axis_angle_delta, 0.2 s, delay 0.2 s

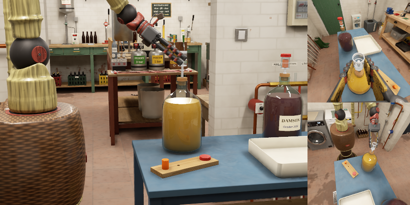R 611 121 381, 70 -33 -63, -41 -91 1, 34. Camera 32 -1399 527, 29 94 -20, 96 -29 -1

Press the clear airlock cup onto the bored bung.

position: 0.0 0.0 -0.7; gripper: 2.5
